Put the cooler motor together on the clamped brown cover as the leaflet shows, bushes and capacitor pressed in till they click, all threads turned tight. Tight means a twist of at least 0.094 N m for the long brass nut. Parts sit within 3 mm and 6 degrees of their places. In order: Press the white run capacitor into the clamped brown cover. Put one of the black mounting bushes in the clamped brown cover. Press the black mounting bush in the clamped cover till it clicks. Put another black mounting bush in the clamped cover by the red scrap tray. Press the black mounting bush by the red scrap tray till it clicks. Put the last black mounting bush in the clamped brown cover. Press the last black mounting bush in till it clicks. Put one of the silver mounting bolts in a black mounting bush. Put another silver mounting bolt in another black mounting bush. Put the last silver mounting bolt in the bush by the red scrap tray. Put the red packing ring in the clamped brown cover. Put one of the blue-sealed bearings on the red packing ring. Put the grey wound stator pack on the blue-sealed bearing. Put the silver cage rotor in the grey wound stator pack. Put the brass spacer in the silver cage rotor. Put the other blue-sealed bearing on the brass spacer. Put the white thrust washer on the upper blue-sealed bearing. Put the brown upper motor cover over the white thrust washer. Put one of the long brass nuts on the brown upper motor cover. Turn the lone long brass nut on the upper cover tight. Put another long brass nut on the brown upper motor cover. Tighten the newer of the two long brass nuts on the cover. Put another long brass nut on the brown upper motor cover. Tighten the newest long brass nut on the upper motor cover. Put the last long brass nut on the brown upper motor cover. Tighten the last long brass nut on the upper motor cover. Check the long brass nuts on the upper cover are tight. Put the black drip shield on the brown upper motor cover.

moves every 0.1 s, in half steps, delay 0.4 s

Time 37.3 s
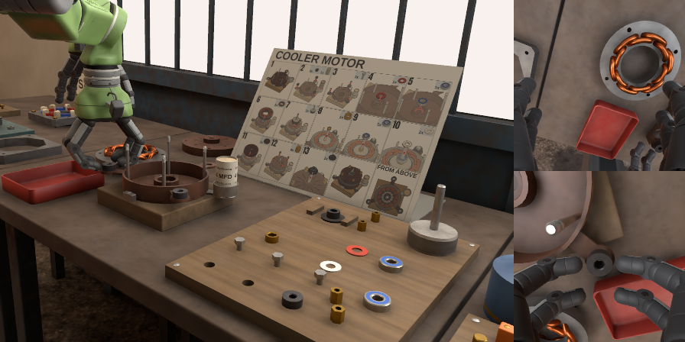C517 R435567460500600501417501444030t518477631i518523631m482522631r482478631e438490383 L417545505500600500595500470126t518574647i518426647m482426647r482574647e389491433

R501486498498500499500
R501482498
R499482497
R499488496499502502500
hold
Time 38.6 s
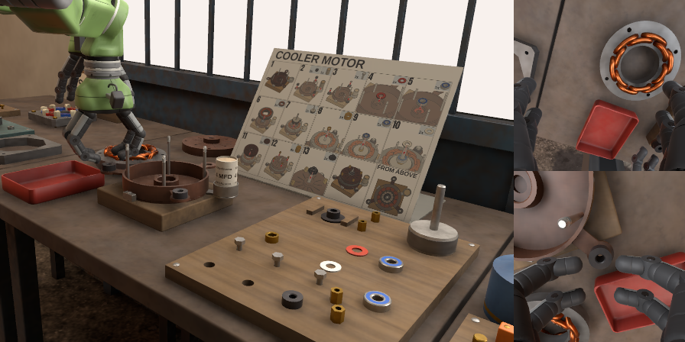C517 R435564461500600500417500445027t518479631i518522631m482522631r482478631e438488384 L417545505500600500595500470126t518574647i518426647m482426647r482574647e389491433

Rt500503500i500495500m500495500r500505500
Rt500503500i500495500m500495500r500505500
Rt500504500i500496500m500496500r500504500
Rt500504500i500497500
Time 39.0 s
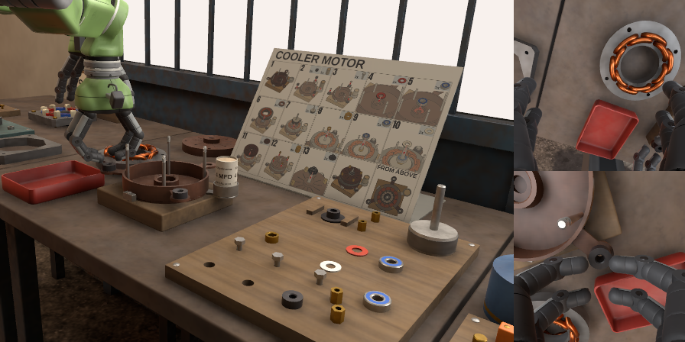C517 R435564461500600500417500445017t518483631i518516631m482516631r482484631e438488384 L417545505500600500595500470126t518574647i518426647m482426647r482574647e389491433

Rt500501500i500499500m500499500
R499500496t500502498i500494497m500495497r500506497
R499506496t500502500i500499500m500499500r500501500
R499510497t500502499i500497498m500497498r500503498
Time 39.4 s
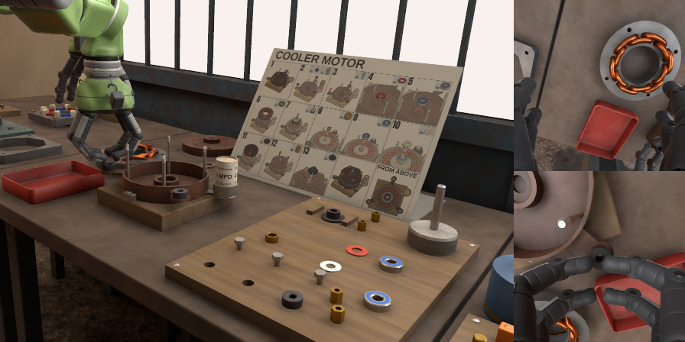C517 R435564461500600500417500445007t518487631i518511631m482510631r482490631e438488384 L417545505500600500595500470126t518574647i518426647m482426647r482574647e389491433

R501512498t500501501i500502501m500502501r500498501
R501512498
R499516496i500503502
R499518496i500503503
